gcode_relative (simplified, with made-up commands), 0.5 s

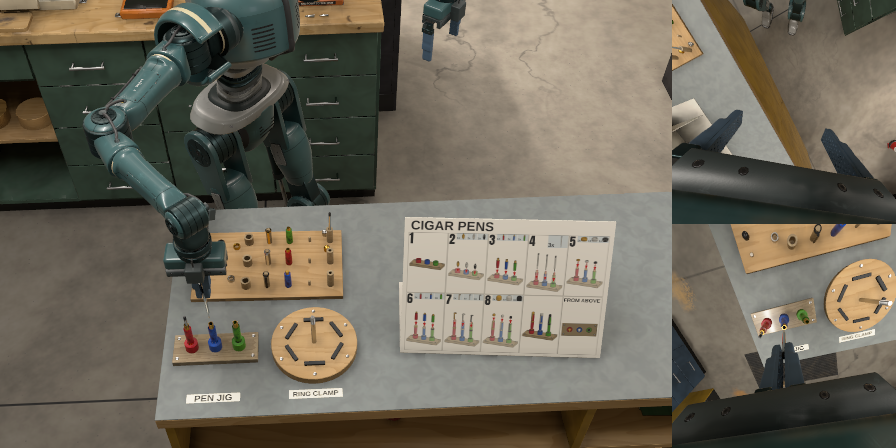R 410 -616 209, 0 0 -100, 80 60 0, 5. L 479 149 375, 0 0 -100, 0 100 0, 110. Base. Camera 1190 -1234 1441, -40 54 -74, 81 58 -1

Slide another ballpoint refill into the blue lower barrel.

T1 G91 G1 X0.6 Y0.8 Z-13.7 A-0.7 B0.0 C0.0 S0.0
